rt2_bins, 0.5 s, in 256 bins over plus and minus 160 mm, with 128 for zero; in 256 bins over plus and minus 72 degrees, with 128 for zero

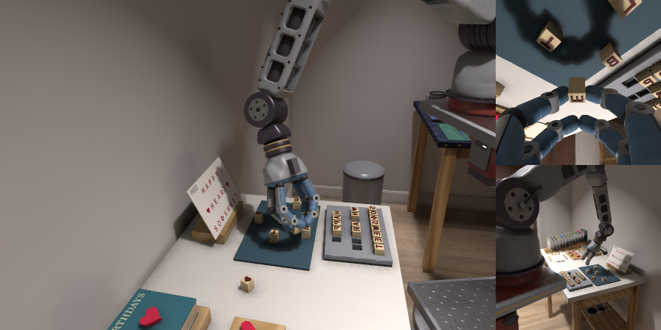R 698 236 77, -22 44 -87, -89 -45 -1, 13, tips 18 -15 146, 18 14 146, -18 7 143, -18 -7 143. Base. Camera 800 862 491, 0 -92 -40, -100 3 -6

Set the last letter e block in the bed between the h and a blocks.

0 84 106 135 128 128 207 255 128 128 128 128 128 128 128 128 128 128 128 128 128 128 128
